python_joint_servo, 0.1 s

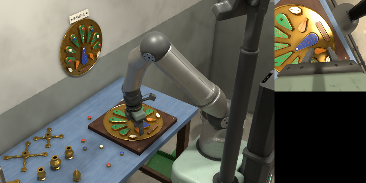R joints -45 38 -43 129 34 32 95, 406 24 47, -8 -14 -99, -88 47 0, 50. Torso joints 486. Camera -382 1093 1124, 50 -67 -55, -80 -60 0
arm.servo_j([-0.792, 0.665, -0.755, 2.249, 0.599, 0.563, 1.653])
arm.gripper.move(0.050)
torso.move(0.486)

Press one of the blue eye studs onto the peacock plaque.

arm.servo_j([-0.826, 0.624, -0.785, 2.253, 0.564, 0.592, 1.660])
